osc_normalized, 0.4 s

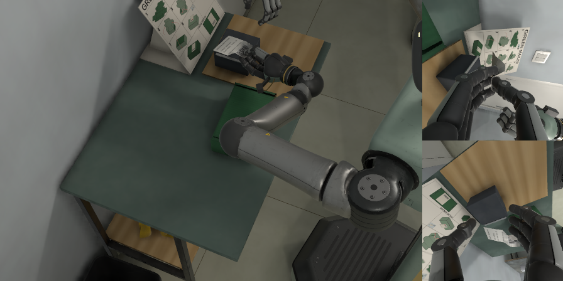R 673 -257 1001, 5 23 -97, -98 22 0, 60, tips 0 -40 145, 23 38 147, 0 38 146, -23 38 146. L 623 -124 960, 97 -12 -21, 21 -3 98, 0, tips 0 7 144, 23 1 145, 0 -6 147, -23 0 145. Base. Camera 21 831 2371, 32 -39 -86, -82 -56 -5

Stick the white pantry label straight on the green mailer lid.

[-0.018, -0.004, 0.011, 0.000, 0.000, 0.000, 0.04, 0.000, 0.000, 0.000, 0.000, 0.000, 0.000, 0.000, 0.000, 0.000, 0.000, 0.000, 0.000, -0.017, -0.004, 0.011, 0.000, 0.000, 0.000, 1.00, 0.000, 0.010, 0.006, 0.000, 0.000, 0.000, 0.000, 0.000, -0.007, 0.000, 0.000, 0.000, -0.405, -0.339, 0.287]
